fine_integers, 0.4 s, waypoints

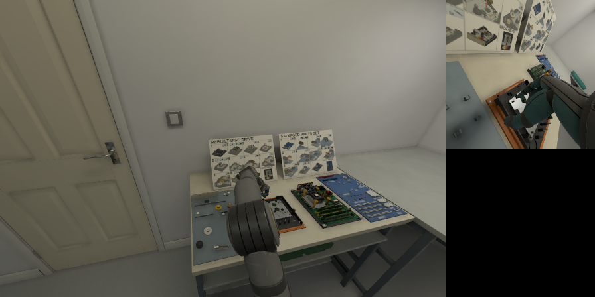R 533 -144 73, 1 0 -100, 32 -95 0, 30, tips 12 9 105, 13 67 106, 5 36 62. Base. Camera 30 142 629, 87 -16 -46, -18 -98 0
53332,-14386,7252,30994,5053,212,2953,1240,939,10483,1290,6657,10559,513,3647,6231,0,0,0

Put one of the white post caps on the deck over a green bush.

60051,-5711,7261,26738,16503,82,1251,1244,2016,10435,1296,5490,10514,514,3669,6244,1,-16,0
